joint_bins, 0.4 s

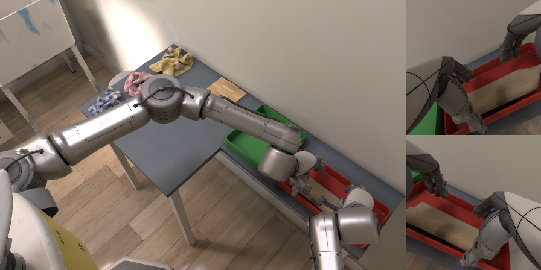R joints 60 51 -60 92 56 -53 51, 777 -193 74, 0 21 -98, 98 17 3, 94, tips 10 -4 134, 25 106 135, 6 106 135, -12 107 131. L joints 90 22 -85 63 -122 59 -93, 758 -86 71, 8 -20 -98, -98 -18 -4, 97, tips 9 6 134, 25 -108 136, 7 -108 135, -12 -108 132. Torso joints 630. Base. Camera 309 -291 968, 26 50 -83, 83 -55 -7

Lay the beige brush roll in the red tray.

121 125 127 125 118 135 130 243 128 128 128 128 128 128 128 128 128 129 129 128 123 125 125 127 121 123 134 242 128 128 128 128 128 128 128 128 128 128 128 128 128 128 128 128
